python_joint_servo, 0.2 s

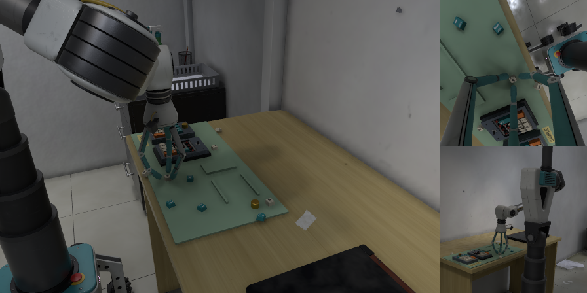R joints 66 52 -104 131 55 -76 -38, 382 -159 26, 0 0 -100, -55 84 0, 26, tips 0 -19 199, 17 10 199, -17 10 199. Torso joints 401. Base. Camera 222 -960 528, 32 82 -47, 93 -37 -2
arm.servo_j([1.155, 0.908, -1.821, 2.281, 0.965, -1.329, -0.667])
arm.gripper.move(0.026)
arm.move_thumb(0.000, -0.019, 0.199)
arm.move_index(0.017, 0.010, 0.199)
arm.move_middle(-0.017, 0.010, 0.199)
torso.move(0.401)
base.move(0.000, 0.000, 0.000)

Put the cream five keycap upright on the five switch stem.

arm.servo_j([1.143, 0.903, -1.826, 2.270, 0.951, -1.319, -0.667])
arm.move_thumb(0.000, -0.018, 0.199)
